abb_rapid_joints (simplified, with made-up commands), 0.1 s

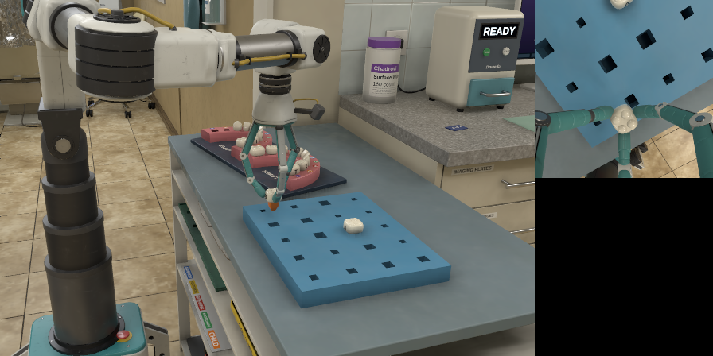R joints 67 83 -69 115 -95 88 3, 392 -375 95, 0 0 -100, -88 -48 0, 26, tips 0 -20 199, 17 9 199, -15 10 199. Torso joints 361. Base. Camera 66 -1328 527, 29 88 -37, 95 -31 2
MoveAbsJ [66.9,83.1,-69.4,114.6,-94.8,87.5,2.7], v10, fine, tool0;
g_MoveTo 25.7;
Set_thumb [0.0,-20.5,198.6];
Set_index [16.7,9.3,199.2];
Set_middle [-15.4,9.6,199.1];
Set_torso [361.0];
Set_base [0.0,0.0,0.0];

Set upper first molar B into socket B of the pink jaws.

MoveAbsJ [71.6,74.3,-70.5,118.1,-95.1,92.6,25.3], v400, fine, tool0;
g_MoveTo 10.9;
Set_thumb [0.0,-11.0,195.9];
Set_index [3.7,2.0,194.9];
Set_middle [-2.9,1.7,194.1];
Set_base [-0.1,0.0,0.0];
